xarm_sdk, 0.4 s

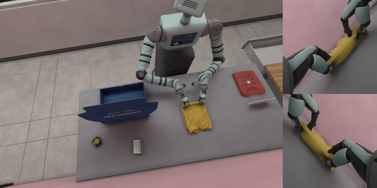R 576 -35 819, 54 15 -83, 80 23 56, 5, tips 14 34 103, 18 51 106, 3 52 105. L 569 88 820, 54 -11 -83, -82 17 -55, 4, tips 14 -34 102, 18 -51 104, 4 -51 104. Base. Camera 886 -379 1889, -40 0 -92, 12 99 -6
right.set_servo_cartesian([575.5, -35.1, 819.3, 146.1, 0.1, 106.1])
right.set_gripper_position(48)
right.move_thumb(14.4, 34.5, 103.0)
right.move_index(18.2, 51.2, 105.6)
right.move_middle(3.0, 52.1, 104.7)
left.set_servo_cartesian([569.3, 87.5, 819.9, -146.4, 0.0, -101.6])
left.set_gripper_position(42)
left.move_thumb(14.3, -34.4, 101.9)
left.move_index(17.6, -50.5, 104.4)
left.move_middle(4.1, -51.4, 104.1)
base.move(0.0, 0.0, 0.0)

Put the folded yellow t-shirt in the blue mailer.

right.set_servo_cartesian([577.0, -35.1, 828.5, 146.1, 0.2, 106.1])
right.set_gripper_position(0)
right.move_thumb(15.0, 48.6, 96.9)
right.move_index(17.2, 37.5, 100.5)
right.move_middle(3.4, 47.9, 103.3)
left.set_servo_cartesian([570.5, 87.5, 829.0, -146.4, 0.0, -101.6])
left.set_gripper_position(0)
left.move_thumb(14.1, -44.5, 97.8)
left.move_index(17.1, -39.9, 100.4)
left.move_middle(4.1, -47.5, 102.5)
base.move(-0.1, 0.1, 0.0)
